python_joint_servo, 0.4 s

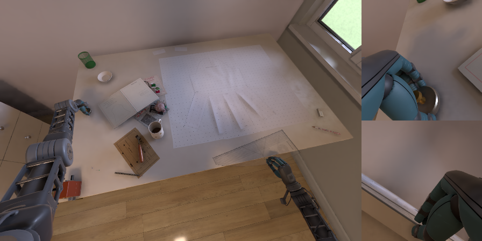R joints 0 48 -30 49 6 65 38, 452 -454 763, 67 44 -60, 50 34 80, 5, tips 15 31 124, 18 50 124, 3 53 125, -13 49 122. L joints 38 37 11 21 17 -34 8, 537 735 765, 0 0 -100, -69 -72 0, 44, tips 15 -17 124, 21 -76 125, 3 -76 125, -12 -69 122. Torso joints 494. Base. Head 12 64. Camera 221 13 1557, 43 9 -90, 21 -98 0
right.servo_j([-0.002, 0.837, -0.519, 0.853, 0.102, 1.143, 0.655])
right.gripper.move(0.005)
right.move_thumb(0.015, 0.031, 0.124)
right.move_index(0.018, 0.050, 0.124)
right.move_middle(0.003, 0.053, 0.125)
right.move_ring(-0.013, 0.049, 0.122)
left.servo_j([0.666, 0.653, 0.193, 0.361, 0.290, -0.586, 0.140])
left.gripper.move(0.044)
left.move_thumb(0.015, -0.017, 0.124)
left.move_index(0.021, -0.076, 0.125)
left.move_middle(0.003, -0.076, 0.125)
left.move_ring(-0.012, -0.069, 0.122)
torso.move(0.494)
base.move(0.000, 0.000, 0.000)
head.move(0.210, 1.117)

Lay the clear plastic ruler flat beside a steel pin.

right.servo_j([-0.059, 0.905, -0.491, 0.994, 0.132, 1.051, 0.671])
right.gripper.move(0.000)
right.move_thumb(0.018, 0.056, 0.114)
right.move_index(0.020, 0.035, 0.117)
right.move_middle(0.004, 0.042, 0.120)
right.move_ring(-0.012, 0.044, 0.120)
left.servo_j([0.606, 0.656, 0.205, 0.474, 0.292, -0.651, 0.171])
left.gripper.move(0.030)
left.move_thumb(0.018, -0.045, 0.117)
left.move_index(0.021, -0.058, 0.121)
left.move_middle(0.004, -0.065, 0.122)
